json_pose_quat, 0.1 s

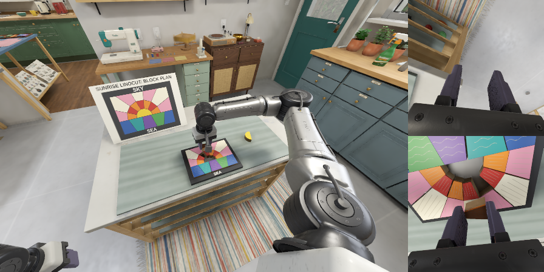R 398 -418 828, 0 0 -100, 65 76 0, 32. L 520 132 821, 0 1 -100, 35 94 1, 42. Base. Head -60 47. Camera 199 -69 1323, 34 -59 -74, -87 -50 0
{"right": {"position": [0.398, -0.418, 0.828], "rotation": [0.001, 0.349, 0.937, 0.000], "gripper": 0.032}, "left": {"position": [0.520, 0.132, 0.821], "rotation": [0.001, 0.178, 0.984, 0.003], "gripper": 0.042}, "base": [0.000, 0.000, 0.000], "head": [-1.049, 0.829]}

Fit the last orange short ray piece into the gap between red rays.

{"right": {"position": [0.391, -0.398, 0.824], "rotation": [0.001, 0.426, 0.905, 0.000], "gripper": 0.026}, "head": [-1.047, 0.829]}
